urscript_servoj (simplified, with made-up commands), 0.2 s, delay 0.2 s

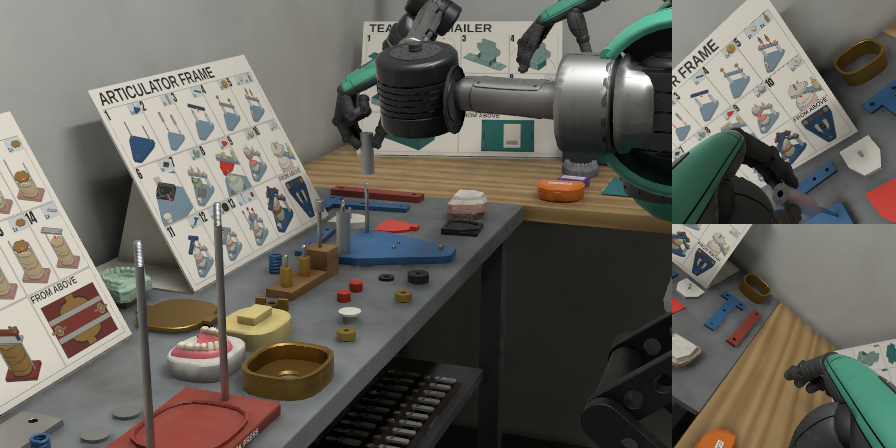R joints -30 60 83 121 87 -97 1, 327 -498 231, 0 0 -100, 100 0 0, 96, tips 15 -12 123, 21 106 124, 4 106 125, -13 107 122, -28 104 102. L joints 99 -2 -78 80 50 -95 77, 538 -140 160, -1 0 -100, -100 -4 1, 12, tips 14 -33 124, 23 -59 125, 7 -61 125, -10 -43 56, -22 -42 51. Torso joints 198. Base. Camera -33 1378 479, 37 -89 -27, -93 -38 -1
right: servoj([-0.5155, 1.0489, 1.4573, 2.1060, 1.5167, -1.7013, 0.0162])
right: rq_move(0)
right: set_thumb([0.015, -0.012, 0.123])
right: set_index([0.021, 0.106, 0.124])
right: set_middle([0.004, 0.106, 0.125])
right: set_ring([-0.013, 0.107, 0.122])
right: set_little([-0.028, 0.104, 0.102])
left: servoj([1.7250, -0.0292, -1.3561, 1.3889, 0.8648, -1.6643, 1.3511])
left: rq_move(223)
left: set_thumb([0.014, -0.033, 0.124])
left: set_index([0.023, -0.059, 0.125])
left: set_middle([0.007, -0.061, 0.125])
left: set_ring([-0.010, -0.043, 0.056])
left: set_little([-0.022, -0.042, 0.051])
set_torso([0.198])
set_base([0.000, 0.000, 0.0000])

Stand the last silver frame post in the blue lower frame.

left: servoj([1.7063, -0.0116, -1.3742, 1.4210, 0.8331, -1.6447, 1.3752])
left: rq_move(255)
left: set_thumb([0.015, -0.042, 0.121])
left: set_index([0.023, -0.056, 0.124])
left: set_middle([0.006, -0.056, 0.123])
left: set_ring([-0.010, -0.043, 0.055])
left: set_little([-0.021, -0.042, 0.051])
set_base([0.000, 0.000, 0.0001])
